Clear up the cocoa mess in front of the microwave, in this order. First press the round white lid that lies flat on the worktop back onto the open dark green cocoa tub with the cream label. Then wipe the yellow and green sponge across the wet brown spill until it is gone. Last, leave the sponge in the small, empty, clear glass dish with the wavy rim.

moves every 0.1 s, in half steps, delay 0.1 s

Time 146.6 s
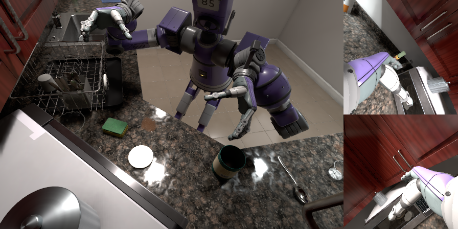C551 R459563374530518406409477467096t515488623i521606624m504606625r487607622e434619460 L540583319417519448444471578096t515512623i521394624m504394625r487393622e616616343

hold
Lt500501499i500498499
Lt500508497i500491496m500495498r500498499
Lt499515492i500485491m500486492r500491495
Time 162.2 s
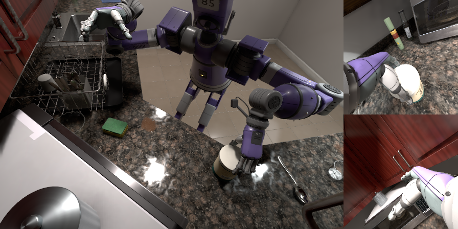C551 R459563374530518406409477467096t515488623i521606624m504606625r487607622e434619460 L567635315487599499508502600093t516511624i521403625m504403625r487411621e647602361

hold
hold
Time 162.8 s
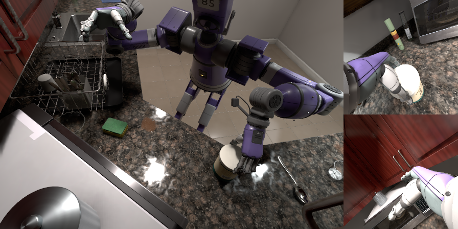C551 R459563373529520406409476466096t515488623i521606624m504606625r487607622e434619460 L567634315487599499508502600093t516511624i521403625m504403625r487411621e647602361

R497536492522496520500t500501500r500499500 Lt500501500i500499500m500499500r500499500
R495542490525496524500i500499500m500499500 Lt500501499i500499500m500499500r500499500
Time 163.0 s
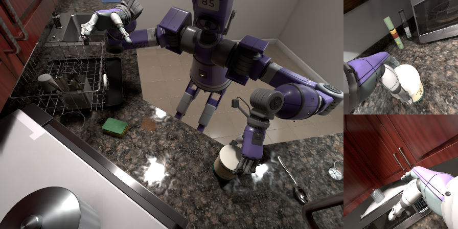C551 R459566373529525408410474465096t515488623i521606624m504606625r487607622e433619462 L567635315487599501508500600093t516511623i521402625m504403625r487411621e647602361

R497544490525496526500m500499500 Lt500501499i500498500m500498500r500498500
R497544490525496526500 Lt500501499i500498500m500498500r500497500
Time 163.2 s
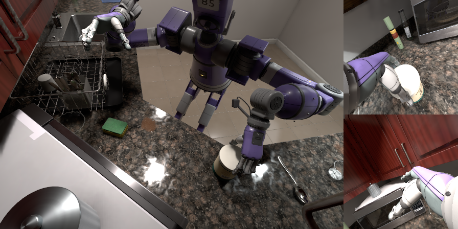C551 R458572372528538412414469460096t515489623i521605624m504606625r487606622e433618463 L567635315486599501508500600096t516513623i521401624m504402625r487410621e647602361

R497544488527496525500m500499500 Lt500506496i500494500m500493500r500493500
R497546488527496525500 L500498500t499510494i500486495m500485496r500483499
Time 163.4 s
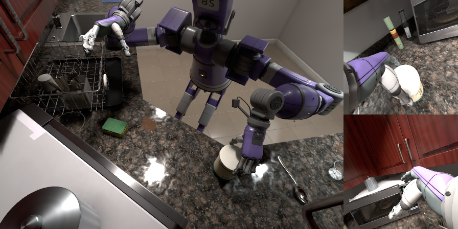C551 R458577371525548416418465455096t515489623i521604624m504606625r487606622e433617464 L567635315486599501508500600096t516513622i521399624m504401625r487408621e647602361

R497546488527496525500m500499500r500499500 L500494500t499511494i500487494m500485495r501479496
R497544488527496523500 L504482500498500500500t499506496i500492495m500490496r501483495
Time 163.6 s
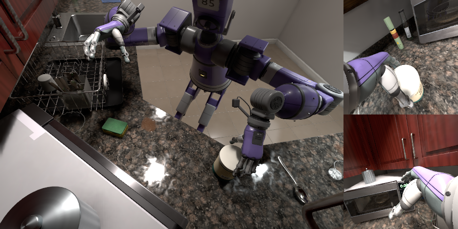C551 R457582370521559422422462450096t515489623i521605624m504605625r487606622e433616464 L567634315486599501508500600096t516518619i521392623m504394624r487401622e647602361

R499546488527496525500t500501501i500499501m500499500 L508468499494498499500t500501499i500496496
R499546488527496525500 L516452498492498499500t501498501i500497497
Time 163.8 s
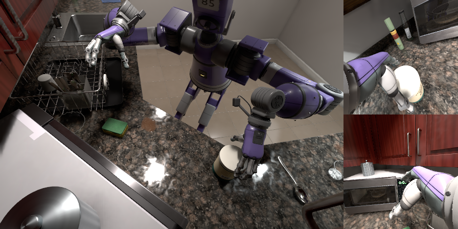C551 R457586369517566427425460447096t515489623i521605624m504605625r488605622e433615463 L567634315486599501508500600096t515523616i521389622m504386621r487390619e647601361

R499546488527496525500 L524438496490498499500t499497502
R499544488525496526500 L534436494482496498500t500498502
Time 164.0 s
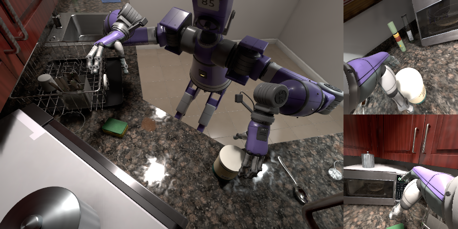C551 R456593368510576436431459440096t515490623i521604625m504604625r488605622e433614461 L569627314486599497507504600096t515523616i521387620m504384620r488385617e647601361

R499548488527496525500m500499500r500499500 L544438493474494497500t502499501
R499548488527496525500 L553440492470492497500t501500500
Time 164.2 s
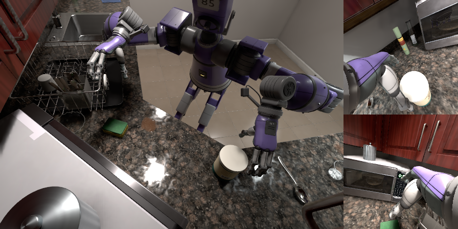C551 R456598367503583444436458435096t515490624i521604625m504604625r488605622e433614459 L572621313487599491506510599096t515521618i521386619m504384620r488384617e649600363

R499548488527496525500t500501500i500499500 L559440490468492497500
R499546488525496526500 L555448490472494497500t499500500
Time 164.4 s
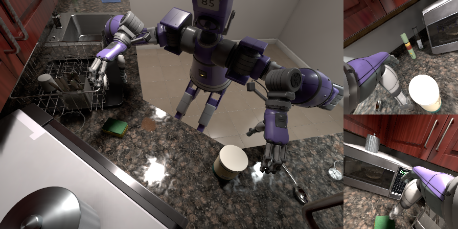C551 R455604366496588453441460430096t515490624i521604625m504604625r488604622e433613457 L578614312489597479503521598096t517521618i521386619m504384620r488384617e652600366

R501546488525496524500m500499500r500499500 L547456491476496497500t499500500
R499548488527496523500 L535468492482496498500
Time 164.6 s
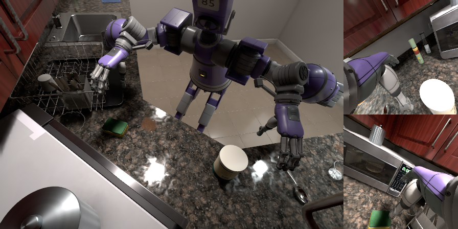C551 R455609365488591461447461425096t515491624i521602625m504603625r488604622e434613454 L584608311490594468501532595096t516521618i521386619m504384620r488384617e655601371

R499548488527496525500 L522480496488496499500
R499548486525496526500 L510490497
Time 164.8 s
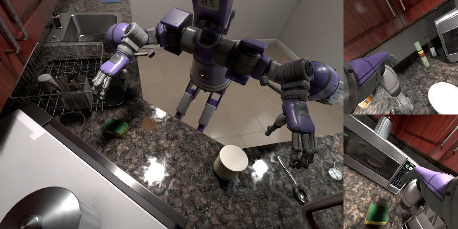C551 R454615364480593470451464420096t515491624i521602625m504603625r488603622e434613451 L588604310492592461500539592096t516521618i521386619m504384620r488384617e657602374

R499550486525496526500t500501500i500499500m500499500
R501552488527496525500 L500500500
